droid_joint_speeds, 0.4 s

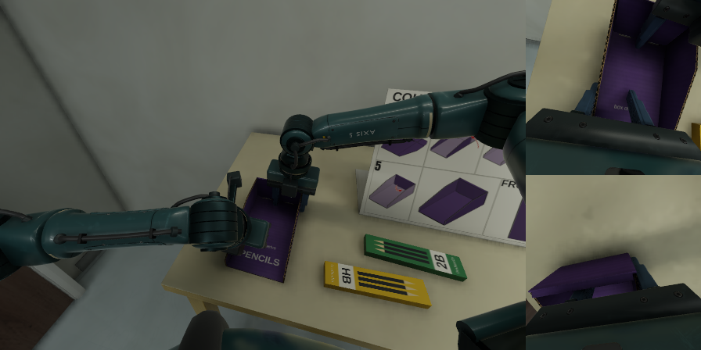R joints 102 38 -114 103 -89 71 -88, 465 -168 875, 7 -2 -100, -49 -87 -2, 58. L joints 73 18 -90 118 41 -80 72, 403 -55 877, 49 -30 -82, -50 -87 2, 50. Torso joints 350. Base. Camera 108 -18 1288, 75 -17 -64, -22 -98 0

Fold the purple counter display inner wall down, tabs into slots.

[0.00, 0.00, 0.00, 0.01, -0.01, 0.00, 0.01, 0.47, 0.01, 0.15, 0.13, 0.05, 0.18, 0.19, -0.15, 0.56, -0.001, 0.000, 0.000, 0.000]
